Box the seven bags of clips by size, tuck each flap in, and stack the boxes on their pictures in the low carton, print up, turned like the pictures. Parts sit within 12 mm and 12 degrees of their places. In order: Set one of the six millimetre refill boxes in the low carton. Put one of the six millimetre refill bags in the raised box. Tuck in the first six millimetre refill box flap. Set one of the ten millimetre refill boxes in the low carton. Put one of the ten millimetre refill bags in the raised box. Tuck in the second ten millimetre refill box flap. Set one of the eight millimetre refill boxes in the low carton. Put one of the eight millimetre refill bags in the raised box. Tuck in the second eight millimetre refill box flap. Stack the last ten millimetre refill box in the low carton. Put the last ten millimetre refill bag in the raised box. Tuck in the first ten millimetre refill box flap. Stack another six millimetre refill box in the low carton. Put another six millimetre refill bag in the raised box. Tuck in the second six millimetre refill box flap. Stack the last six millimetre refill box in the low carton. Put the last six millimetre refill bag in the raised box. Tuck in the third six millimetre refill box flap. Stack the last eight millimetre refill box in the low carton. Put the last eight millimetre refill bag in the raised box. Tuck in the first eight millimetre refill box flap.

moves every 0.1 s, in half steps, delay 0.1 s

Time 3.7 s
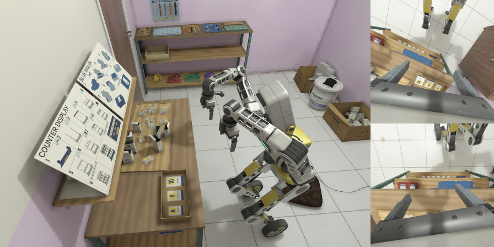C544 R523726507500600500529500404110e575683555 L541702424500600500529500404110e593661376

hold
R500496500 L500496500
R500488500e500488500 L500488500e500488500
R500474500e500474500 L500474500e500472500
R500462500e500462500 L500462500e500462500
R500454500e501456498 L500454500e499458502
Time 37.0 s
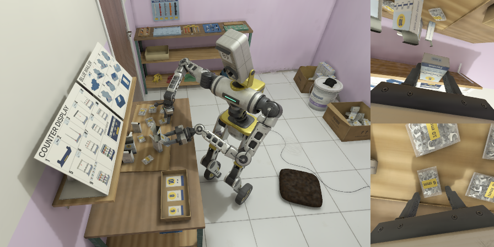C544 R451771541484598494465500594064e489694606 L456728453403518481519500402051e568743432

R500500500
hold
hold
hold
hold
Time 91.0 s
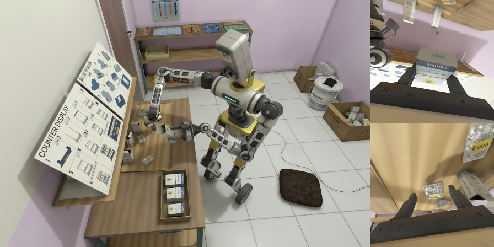C544 R427761523479587545410500457080e454686563 L462721459402500482518500402067e577753446

R490544525
R492534519
R496518509
R498506503
hold
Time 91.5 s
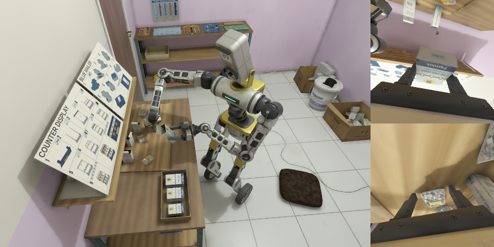C544 R424770528479587545410500457080e454689565 L462721459402500482518500402067e577753446

hold
R500500500500500500474
hold
hold
hold
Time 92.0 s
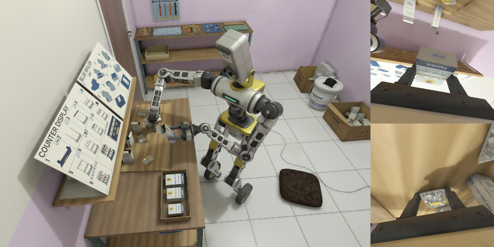C544 R424770529479587545410500457058e454689565 L462721459402500482518500402067e577753446

hold
hold
R500484500 L490500510
R501462498e501482508 L478500521
R500432493497506505500 L465498536e465488525
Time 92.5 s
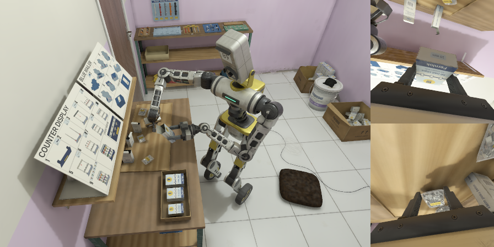C544 R424768529479587545410500457056e454689565 L460721460402500482518500402067e576753447

R503406485489516512500 L456500545e456482518
R505390472478534524500 L462500539e459482513
R506382460469550534500 L473500528e470484504
R507382451461560538500 L488500514e484490498
R509386445456562538500 Le495496497
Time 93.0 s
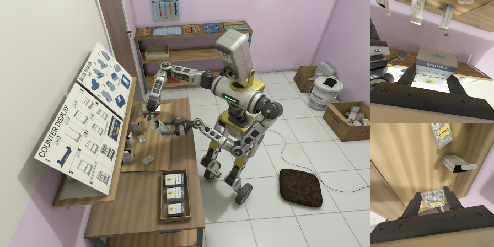C544 R426737520471590533404471494056e457681572 L451721469402500481519500402067e566748451

R511390439454564534500 L500500500
R513392433452564530500
R515394427450564526500
R514396422448564522500
R514402417447564519500
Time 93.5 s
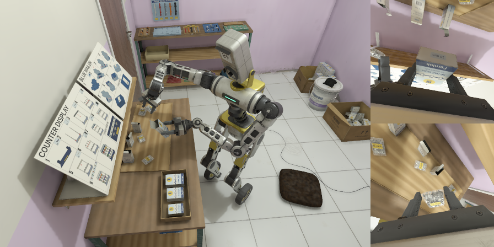C544 R429711504461591514427460556056e456675568 L451721469402500482518500402067e566748451

R516408411444564517500e494456447
R519416403445562512500
R520426399447556509500
R517454404462540505500
R513480416478524504500
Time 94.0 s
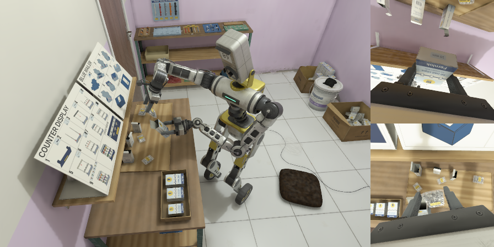C544 R434688478452587493475493596056e454664552 L451721469402500482518500402067e566748451

R508502437490510500500
R502514460
R498512482
hold
R500500500499500502500
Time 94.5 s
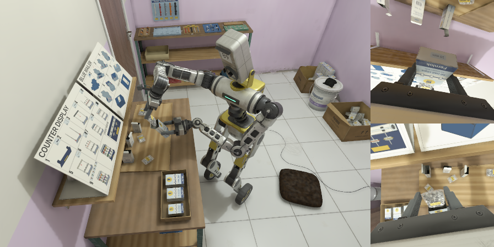C544 R435689466451587491482500598056e454662539 L451721469402500482518500402067e566748451

hold
hold
hold
R506510502501498498500
R513522502
R519532504
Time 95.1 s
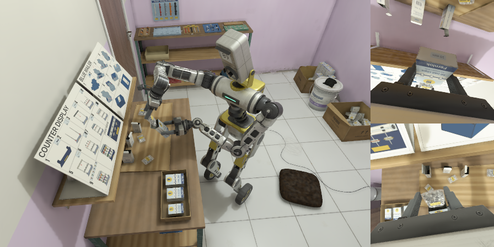C544 R436690466451587491481500598056e454663540 L451721469402500482518500402067e566748451

R522540503
R524544505
R525544506e498508506
R525544506
R524540505
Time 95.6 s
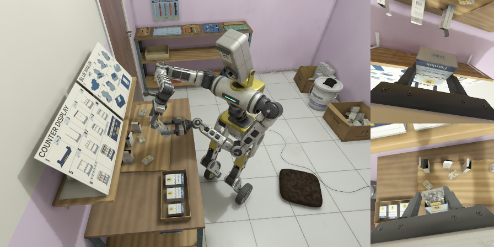C544 R442701467451587491481499598056e453666541 L451721469402500482518500402067e566748451

R518530503
R510518503500500500510
hold
hold
hold
